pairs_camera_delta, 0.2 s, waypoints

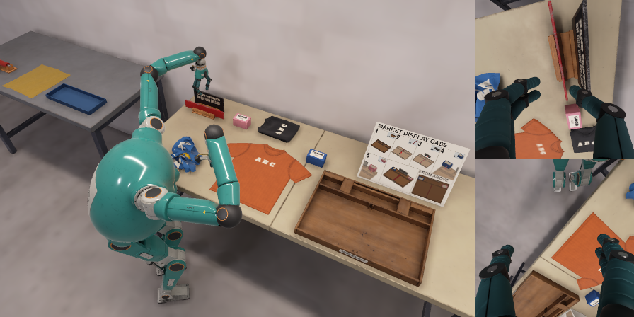R -85 75 1453, 1 70 71, -21 -69 69, 126, tips 0 -75 146, 12 74 147, -12 74 147. L -205 -406 2071, 0 71 70, 68 -52 52, 45, tips 0 32 145, 12 -30 146, -12 -30 146. Base. Camera 2176, -1 -71 -71

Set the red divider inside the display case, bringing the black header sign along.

R: position x=+0 y=+0 z=+0 | L: position x=+7 y=-19 z=+31 rotation rx=+0.5 ry=-5.8 rz=-5.8 grip=+1 thumb thumb_x=+0 thumb_y=+0 thumb_z=+0 index index_x=+0 index_y=+0 index_z=+0 middle middle_x=+0 middle_y=+0 middle_z=+0 | base forward=+0 left=+0 turn_left=+0.0
